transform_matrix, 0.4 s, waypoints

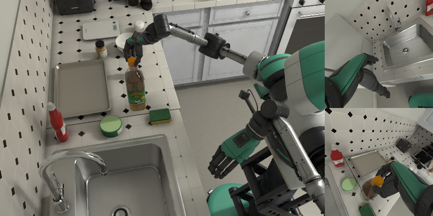R 570 -388 339, 22 14 -96, 54 -84 0, 28, tips 15 25 124, 22 68 126, 4 69 126, -12 61 122, -28 63 109. L 343 120 337, -1 0 -100, -96 -29 1, 96, tips 15 12 123, 21 -106 124, 4 -106 125, -13 -107 122, -28 -104 102. Camera 628 577 1170, -12 -64 -76, -98 19 -1
right matrix: 0.814 0.538 0.220 0.570 0.518 -0.843 0.145 -0.388 0.264 -0.004 -0.965 0.339; gripper: 0.028; thumb: 0.015 0.025 0.124; index: 0.022 0.068 0.126; middle: 0.004 0.069 0.126; ring: -0.012 0.061 0.122; little: -0.028 0.063 0.109
left matrix: 0.287 -0.958 -0.005 0.343 -0.958 -0.287 -0.005 0.120 0.003 0.006 -1.000 0.337; gripper: 0.096; thumb: 0.015 0.012 0.123; index: 0.021 -0.106 0.124; middle: 0.004 -0.106 0.125; ring: -0.013 -0.107 0.122; little: -0.028 -0.104 0.102

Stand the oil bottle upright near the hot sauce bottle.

right matrix: 0.822 0.523 0.228 0.552 0.506 -0.852 0.133 -0.485 0.263 0.006 -0.965 0.326; gripper: 0.013; thumb: 0.019 0.057 0.113; index: 0.021 0.050 0.120; middle: 0.004 0.056 0.121
left matrix: 0.287 -0.958 -0.004 0.342 -0.958 -0.287 -0.004 0.120 0.003 0.005 -1.000 0.337
